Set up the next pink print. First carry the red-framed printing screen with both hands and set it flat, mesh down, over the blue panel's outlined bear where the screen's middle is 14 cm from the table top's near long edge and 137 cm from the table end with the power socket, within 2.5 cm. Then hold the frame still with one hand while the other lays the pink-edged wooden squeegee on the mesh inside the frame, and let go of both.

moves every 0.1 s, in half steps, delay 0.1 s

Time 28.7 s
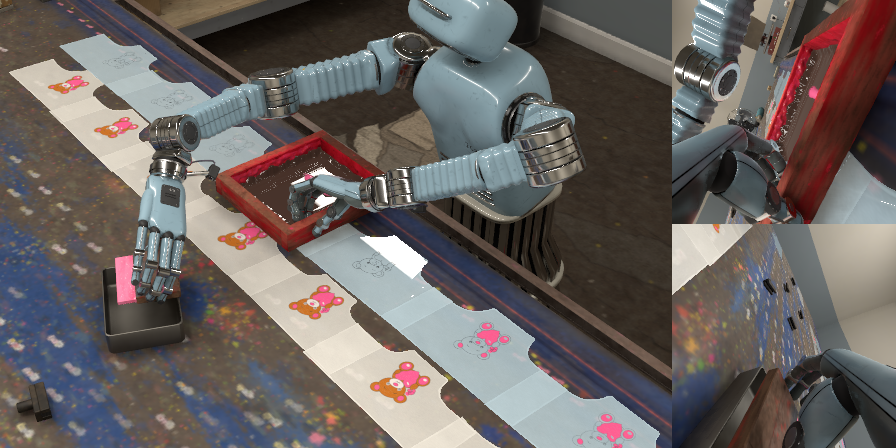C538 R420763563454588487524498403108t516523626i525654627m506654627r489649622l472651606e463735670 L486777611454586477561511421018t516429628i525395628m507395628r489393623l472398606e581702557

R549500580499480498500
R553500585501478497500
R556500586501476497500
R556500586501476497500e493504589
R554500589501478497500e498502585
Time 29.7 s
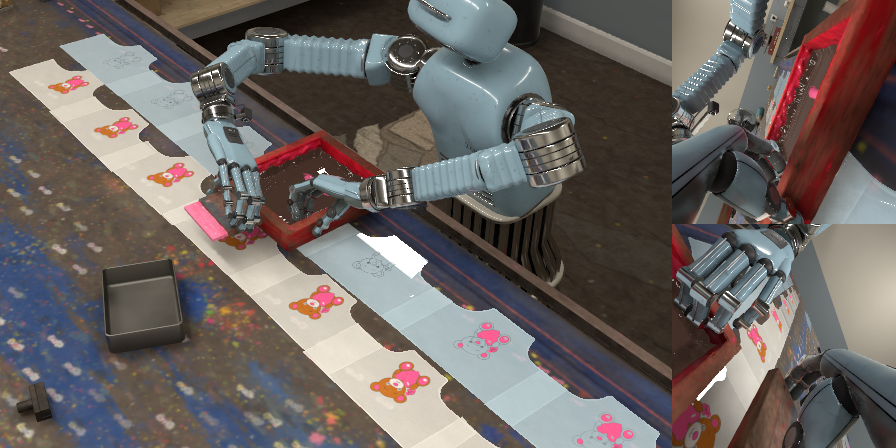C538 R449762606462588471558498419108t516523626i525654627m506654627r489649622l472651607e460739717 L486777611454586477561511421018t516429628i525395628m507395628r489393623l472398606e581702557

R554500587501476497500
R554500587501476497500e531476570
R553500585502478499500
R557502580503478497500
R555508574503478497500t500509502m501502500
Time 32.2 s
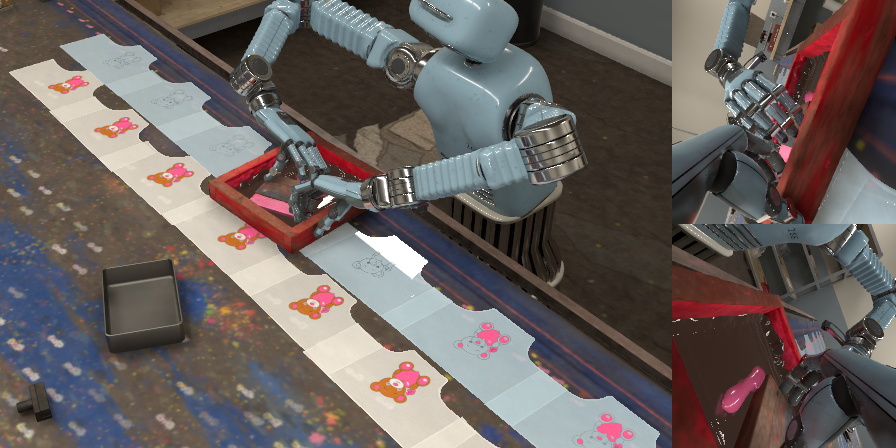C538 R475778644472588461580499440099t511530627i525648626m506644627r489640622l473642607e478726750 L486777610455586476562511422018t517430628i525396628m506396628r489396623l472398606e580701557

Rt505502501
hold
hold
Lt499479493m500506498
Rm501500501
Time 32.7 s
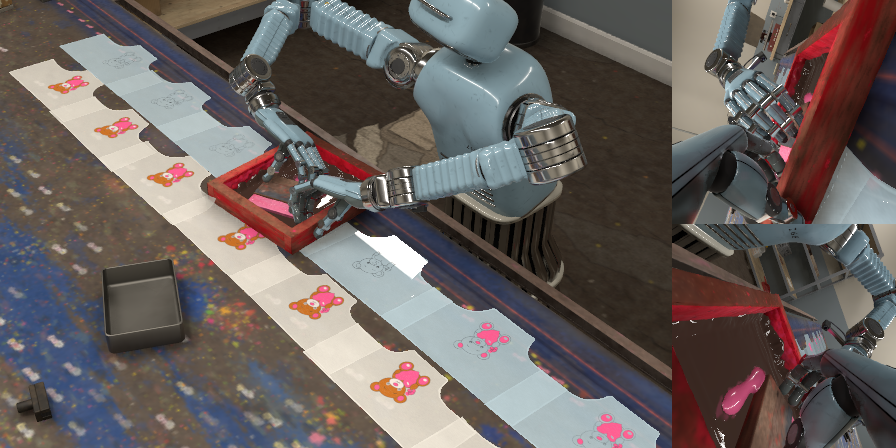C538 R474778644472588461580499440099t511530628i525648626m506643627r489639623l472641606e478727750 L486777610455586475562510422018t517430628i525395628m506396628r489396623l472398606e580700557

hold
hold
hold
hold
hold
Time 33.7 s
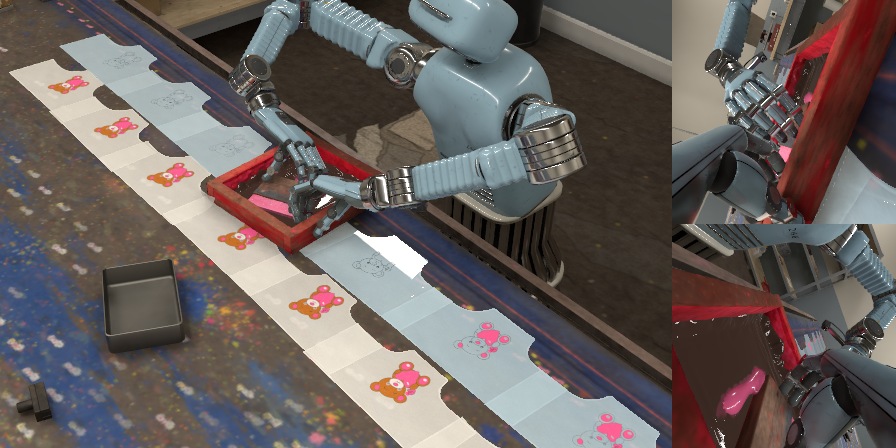C538 R474778644472588461580499440099t511530628i525648626m506643627r489639623l472641606e478727750 L486777610455586475562510422018t517430628i525396628m507396628r489396623l472398606e580700557

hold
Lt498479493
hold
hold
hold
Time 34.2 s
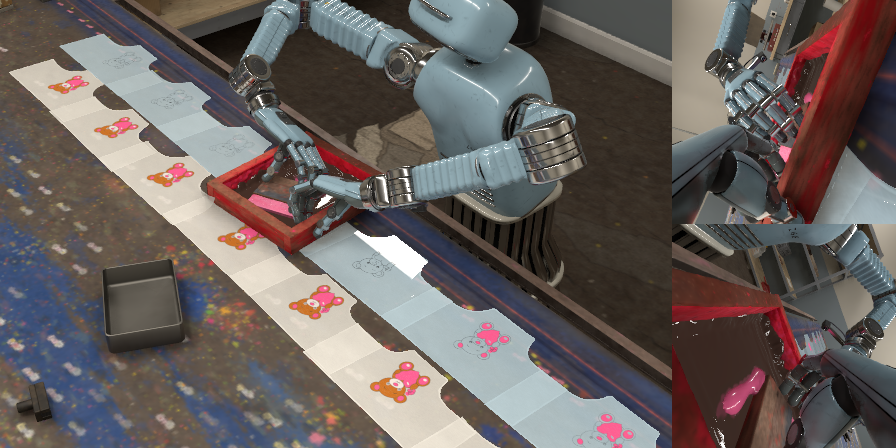C538 R474778644472588461580499440099t511530628i525648626m506643627r489639623l472641606e478727750 L486777610455586475562511422018t517430629i525396628m507396628r489396623l472398606e580700557

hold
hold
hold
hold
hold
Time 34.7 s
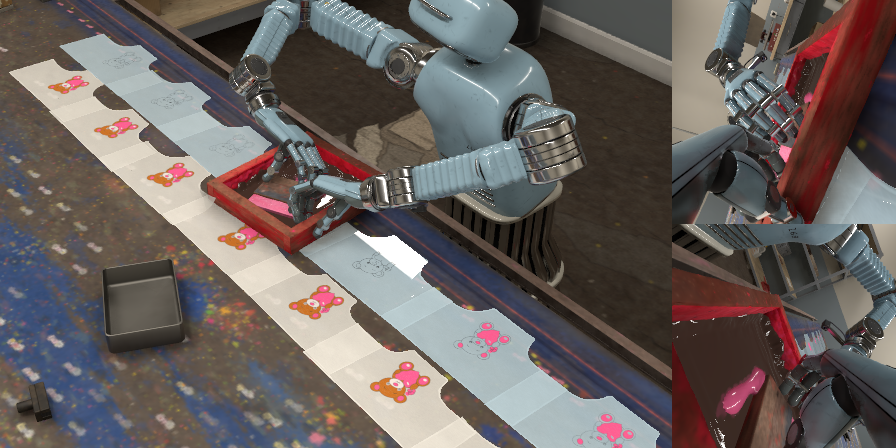C538 R474778644472588461580499440099t511530628i525648626m506643627r489639623l472641606e478727750 L486777610455586475562511422018t516430629i525396628m507396628r489396623l472398606e580701557

R498498505t505501501i500496501r500501500l500501500
R498476505t505499500i500499501m501503500r500506500l500506501
R496460508t504489497i500509499m500513498r500513498l500515495
R498456511t501488497i500513498m500515498r500518498l500515494
R496466514r500515498 L501504504
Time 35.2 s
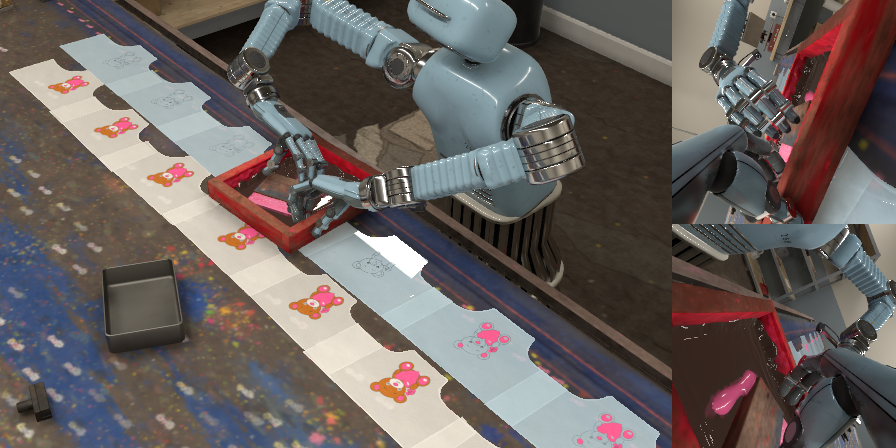C538 R474773645473588462580498440104t516527627i525649627m507648627r489645622l472649606e479723751 L485777611455586476562511422018t516430628i525396628m507396628r489396623l472398606e580701557

R496480514i500504499l500503498 L501504504
R498490507
R501498502
hold
Lt499478492r500502500
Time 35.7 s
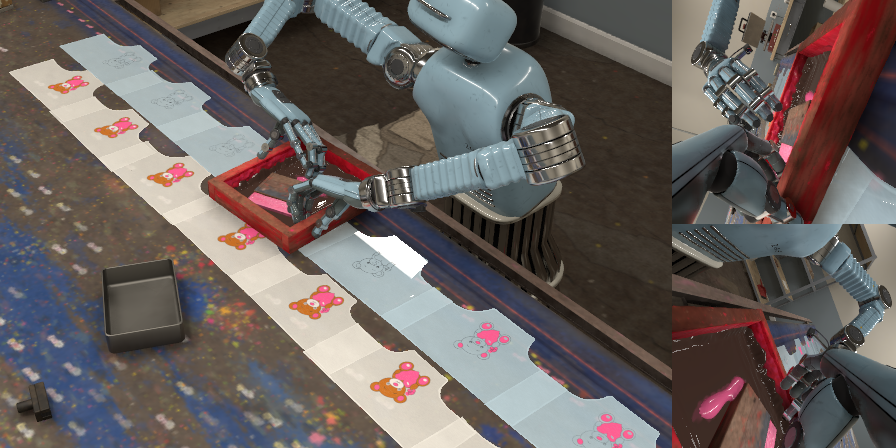C538 R473767647473588461580498440108t516519625i525659625m507659625r489660620l472659600e482717751 L485777611455586476562511422018t516430628i525396628m507396628r489396623l472398606e580701557

L503504503
L504502505500506500500
L504502505500510500500
L503502503499512498500
L503502503499514498500
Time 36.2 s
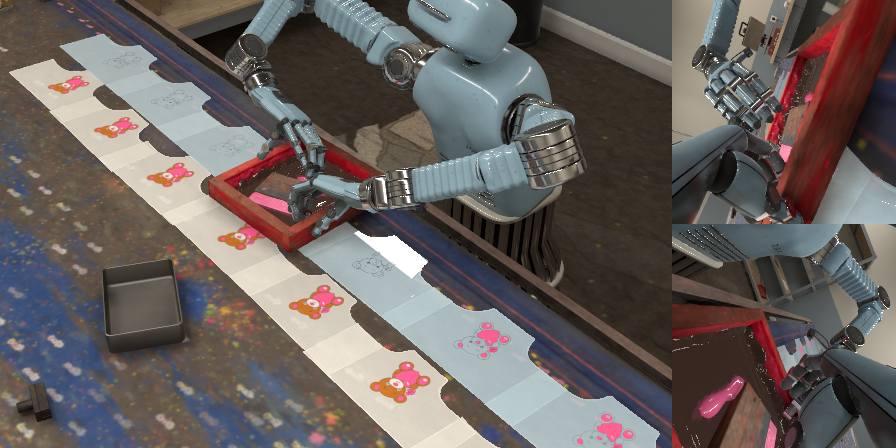C538 R473768647473588461580498440108t516518625i525659625m507659625r489660620l472659600e482717751 L485777611453586478559511420017t516429628i525395628m507396628r489395623l472398606e582703556

L504502505497514499500
L505502502497512499500
hold
hold
hold
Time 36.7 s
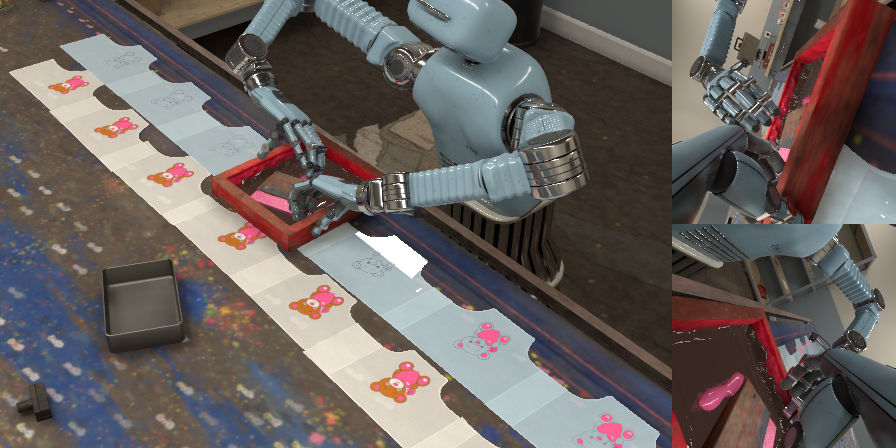C538 R473768648473588462580498440108t516518625i525659625m507659625r489660620l472659600e482717751 L486777611452586481553511416017t517429628i525394628m507396628r489395623l472398606e582706554

L503502503499508498500
L504502501499512498500
L504502501499512498500
L504502501498510501500
L504502501498508501500
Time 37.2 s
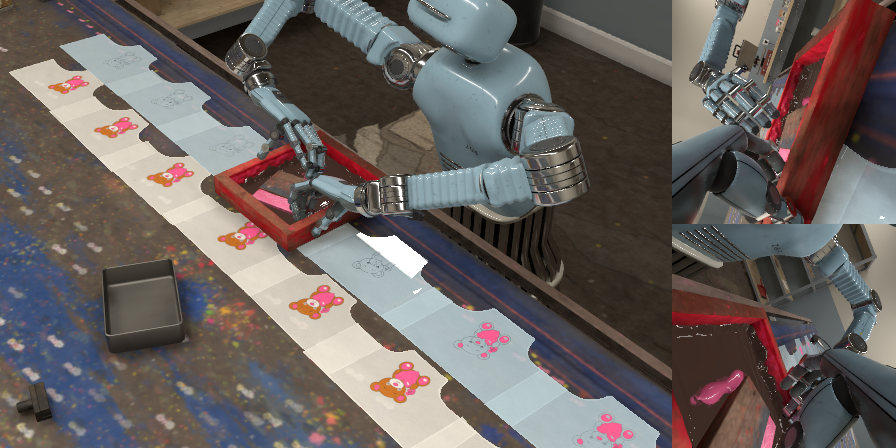C538 R473768648473588461580498440108t516518625i525659625m507659625r489660620l472659600e482717751 L486777611452586483549511414017t517429628i525394628m507395628r489395623l472398606e583708553

Lt497485495i499513496m500506498
L502502499504498501500t499495499i500505499m500502499r500501500
L500502500510490505500t500501499i500499500m500499500r500499500l500499500
L499502498511488507500t500505499i500496500m500497500r500497500l500496500
L499502498512486509500t500506499i500494500m500495500r500495500l500494500
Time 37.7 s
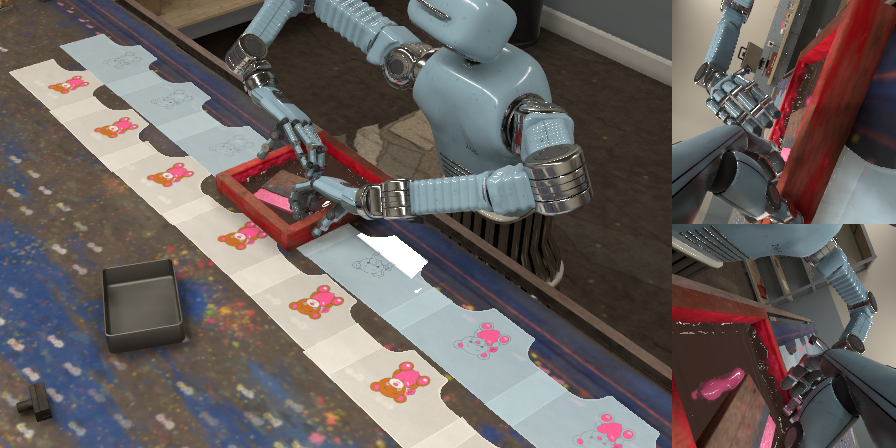C538 R473768648473588461580498440108t516518625i525659625m507659625r489660620l472659600e482717751 L486777611450585486552517416020t516431628i525394628m507394628r489393623l472398606e586713551

L497502499513486508500t501503499i500493500m500491499r500493499l500487500
L499500498513486508500t500503500i500496500m500493499r500492499l500488500
Lt500500499i500498499m500497499r500496499l500492500
hold
Lm500501500r500501500
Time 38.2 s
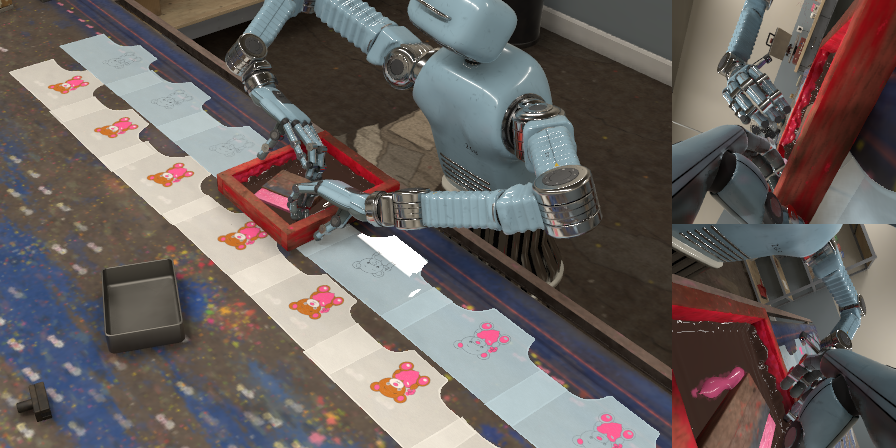C538 R473768647473588461580498440108t516518625i525659625m507659625r489660620l472659600e482717751 L485778611446583488559527424034t516436629i525387628m507385627r489384622l472384606e589720549

L500500500t500493500i500505500m500505500r500505500l500505500
hold
Lt500503500i500505500m500505500r500505500l500505500
Li500505500m500505500r500505500l500505500
Li500505500m500501500r499500500l500505500
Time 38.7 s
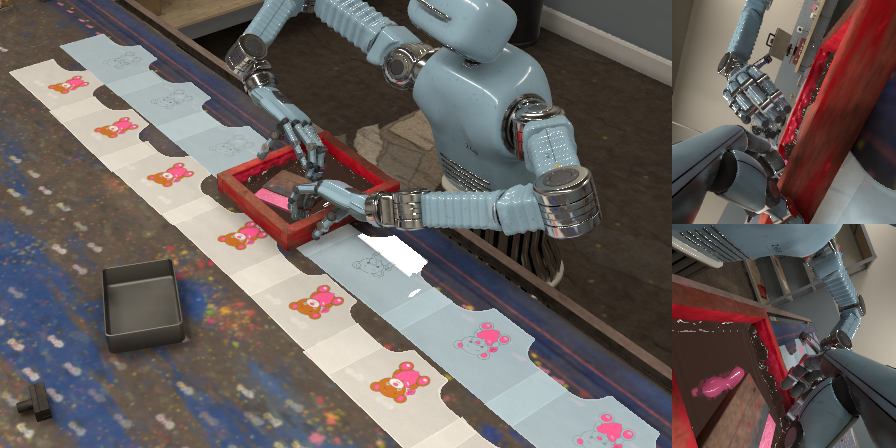C538 R473768648473588461580498440108t516518625i525659625m507659625r489660620l472659600e482717751 L485778611446583488559527424025t516433629i525391627m507390627r489389622l473388606e589720549

Li500505500m500499500r500499500l500505500
Lt500502500i500505500l500505500
Lt500498500i500502500m500503500r500501500
Lt500489499i499507498m499506499r500502500
Lt501481497i498511496m499508498r500503499
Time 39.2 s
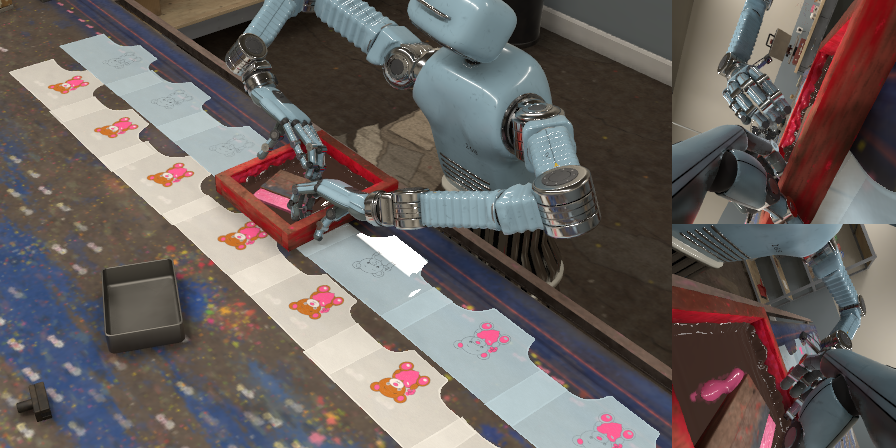C538 R473768648473588462580498440108t516518625i525659625m507659625r489660620l472659600e482717751 L485778611446583488559527424028t516438627i525396628m507391627r489389622l473396606e588720549

Lt501481496i498512496m500507498r500504499
Lt502479495i498517496m500512498l500503500
L500498500500498500500m500512497l500505500
Lt502479494i498520496m499515497l500509500
Lt502481495i498517497m499513498r500503500
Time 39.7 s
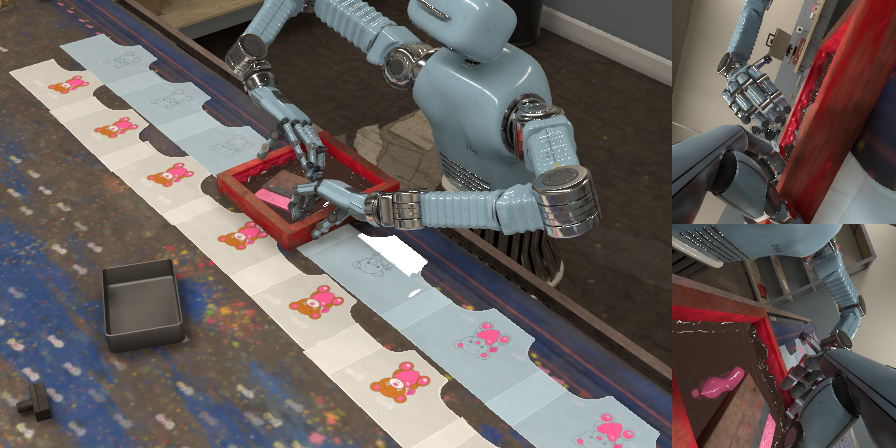C538 R473768648473588461580498440108t516518625i525659625m507659625r489660620l472659600e482717751 L485778611446583488559527424018t516431629i525398627m507395627r489391622l473399606e588720549

Lt502478493i497517495m499513497
Lt502474492i496517495r500503500
Lt502473491i496517494m500512496
Li496518494
R503506497500498500500t500498498i500503498m500504498r500503498l500503497 Lr500503500
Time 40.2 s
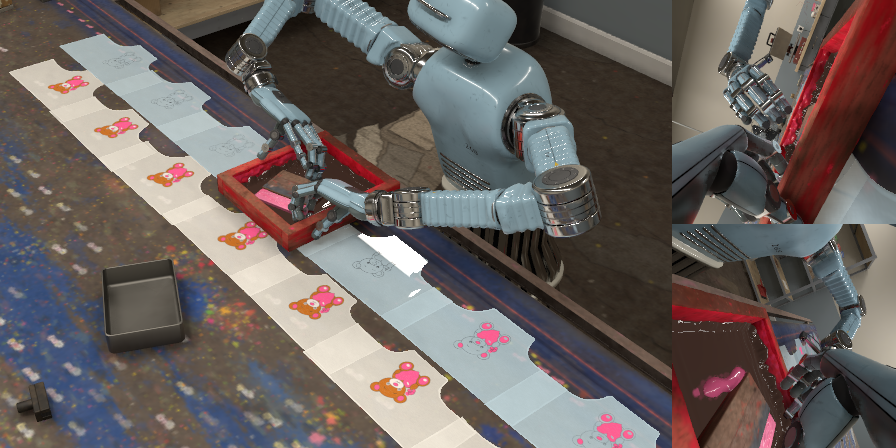C538 R473768648473588461580498440108t516518625i525659625m507659625r489660620l472659600e482717751 L485777611446583488559527424018t515433629i526400628m506397628r489393622l473406606e588720549

R507520491500492500500 Lt503474492m499513496
R511530490500488500500m500503498l500502498
R509532490500490500500t500499499i500501500
R508528493500494500500
R505524496500496500500
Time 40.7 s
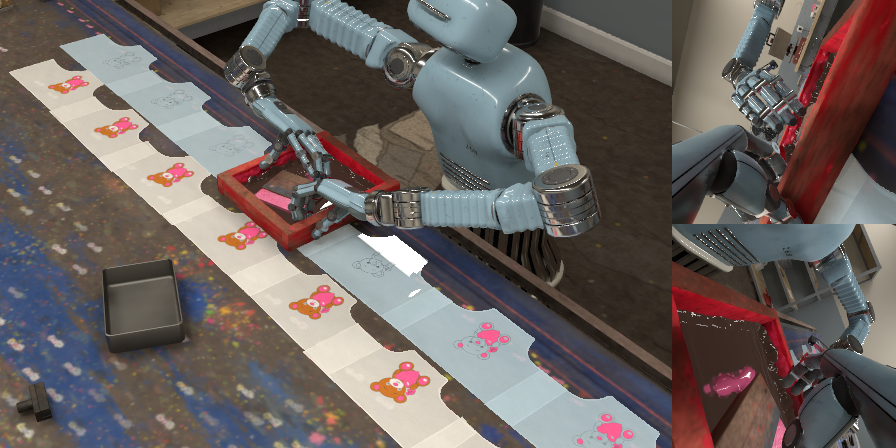C538 R475774646476588460584498446108t516516623i525662623m507662623r489663619l472661598e477727750 L485778611446583488559527424018t515433629i525400628m507397628r488393622l473406606e588720549

R502524499
R500524500
R500518500
hold
hold
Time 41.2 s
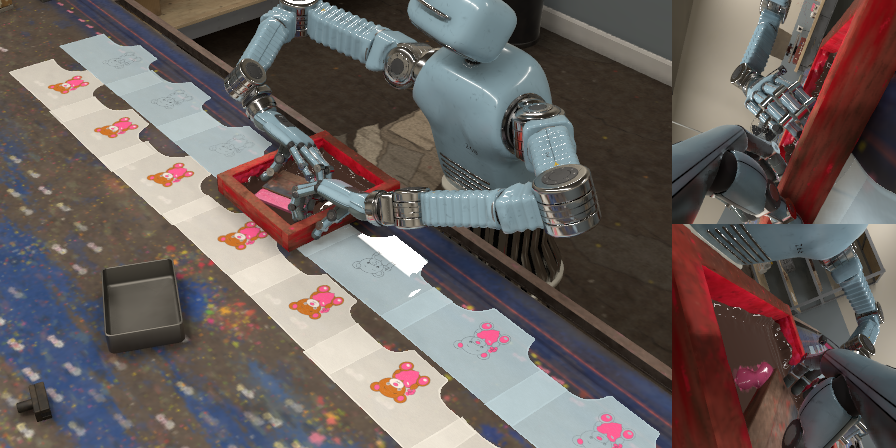C538 R476780645477588459585498447108t516516623i525662624m507662623r489663619l472661598e476732749 L485778611446583488559527424018t515433629i525400628m507397628r488393622l473406606e588720549

hold
Rt500506503i500488504m500488504r500488504l500492508
Rt501513503
Rt500511503i500489503m500489503r500489503l500494505
Rt500502502i500495502m500502501l501497503
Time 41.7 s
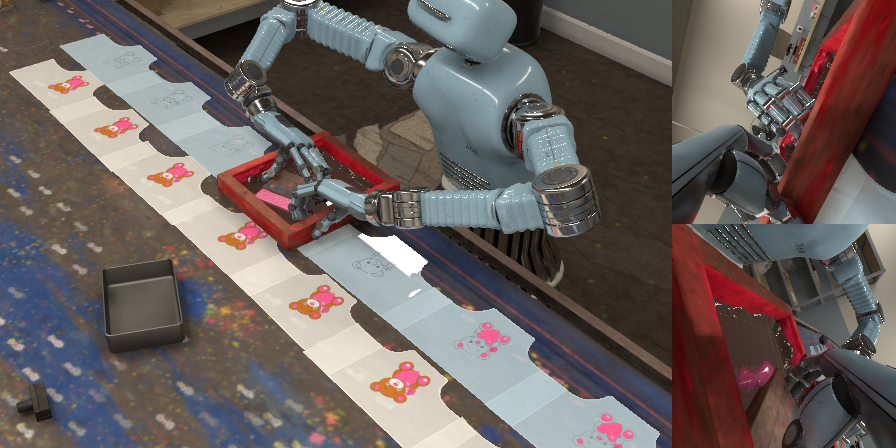C538 R476780645477588459585498447108t516519624i525655626m506655626r489653622l472655604e476732749 L485778611446583488559527424018t515433629i525400628m507397628r488393622l473406606e588720549

Rt500503503i499492503m500500501
Rt501506503i499489504m500498501
Rt501508502m500496501
Ri500489503r500499500
Rt500508502i500488503m500496501r500498500l500498500
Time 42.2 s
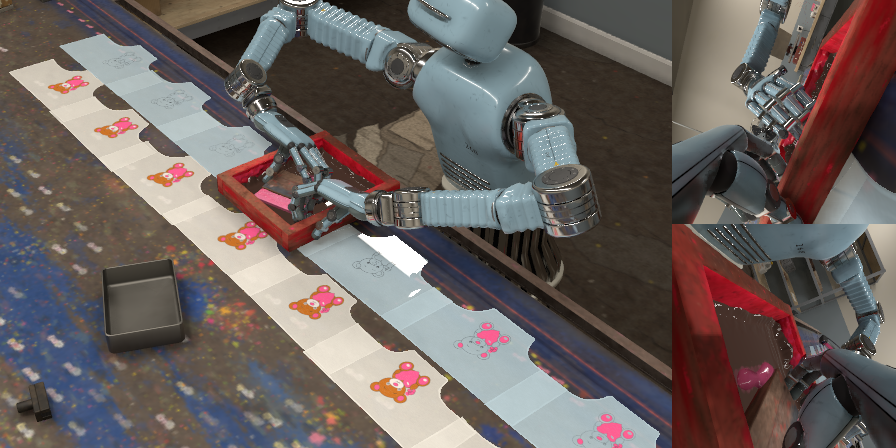C538 R476780645477588459585498447108t516522626i525654626m507655627r489650622l473652606e476732749 L485778611446583488559527424018t515433629i525400628m507397628r488393622l473406606e588720549

hold
hold
R500484500500502500500
R498468501500504500500 Lt504474492
R498460501501506502500e510464503
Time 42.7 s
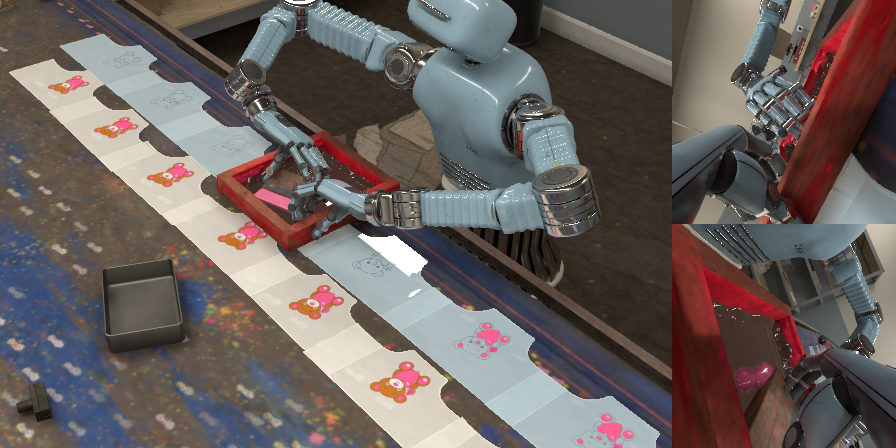C538 R476779645477588459585497447108t516522626i525653626m507654627r489648622l473650606e476731749 L485778611446583488559527424018t515433629i525400628m507397628r488393622l473406606e588720549

R499460498501506502500e510464503
R498470494500512500500
R497490492500516500500
R500512494500512500500
R502528495
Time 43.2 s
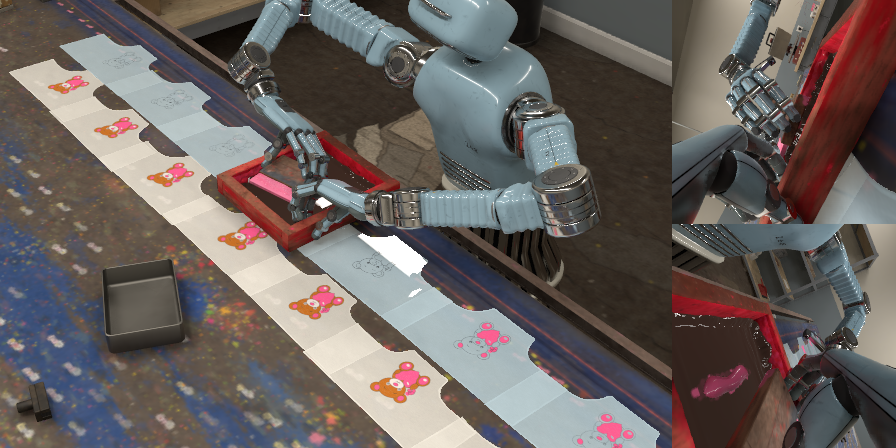C538 R475771644473589462579498439108t516522626i526653626m507654627r489648622l473650606e479723751 L485778611446583488559527424018t516433629i525400628m507397628r488394622l473406606e588719550

R503530497
R502526499
R502522499
R500518500
R501510502
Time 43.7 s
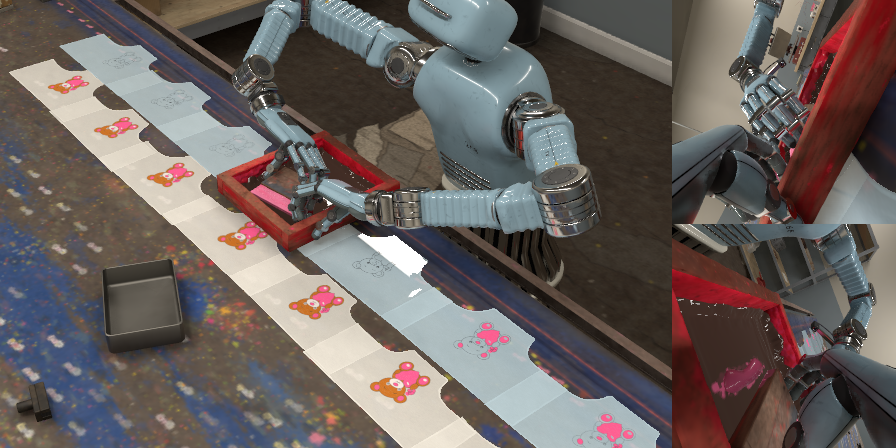C538 R475779644472588463578498437108t516522626i526653626m507654627r489648622l473650606e478726751 L485778611446583488559527424018t516433629i525400628m507397628r488394622l473406606e588719550

hold
hold
hold
hold
Rt500505501i499492502m500498501
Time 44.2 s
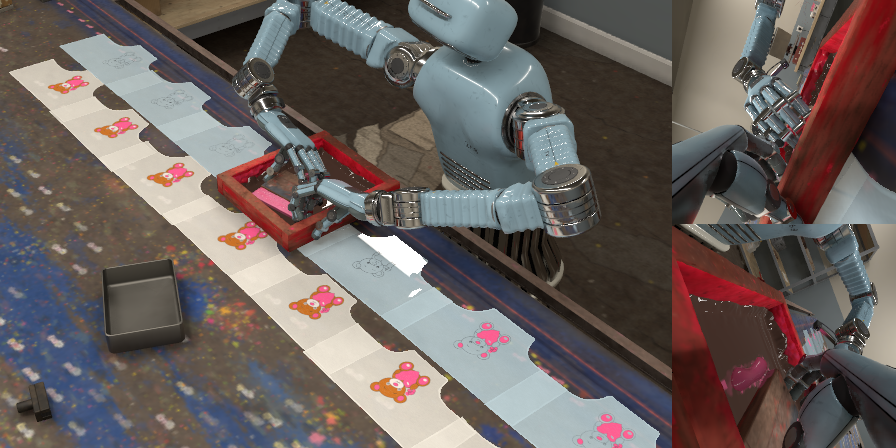C538 R475780644472588463578498437108t516522626i525653626m507654627r489648622l473650606e478727751 L485778611446583488559527424018t516433629i525400628m507397628r488394622l473406606e588719550

Rt500501500i500498500m500499500
Rt500498499i500502500m500502500r500502500l500502500 Lt504473491m499513495r500502501
R500500500t500497498i500503500m500504498r500504500l500503499
Rt500495497i500508497m500507496r500508500l500504498
Rt500493496i500508497m500507496r500513496l500508492
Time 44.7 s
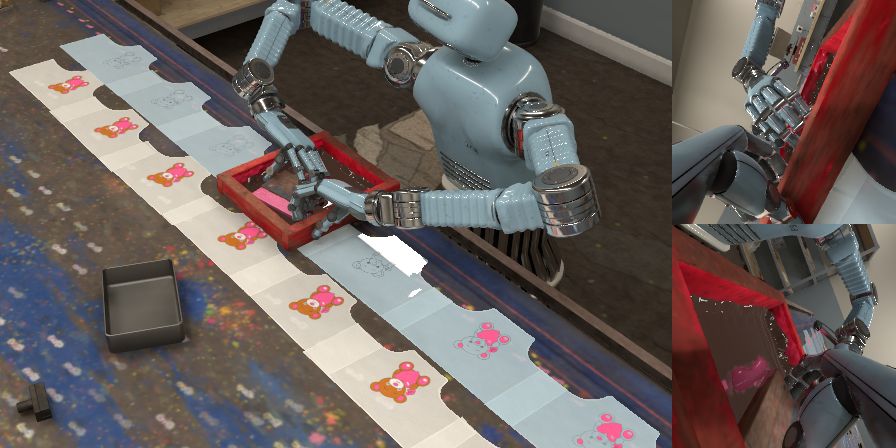C538 R475780644472588463578498437108t516522626i525657626m507657626r489650622l473652606e478727751 L485778611446583488559527424017t516432629i525400628m507397628r488393623l473406606e588719550

Ri500506497m500504498
Rt501499499i500501500m500501500
R502494499i500498501l499504496
R501474502
R499452504
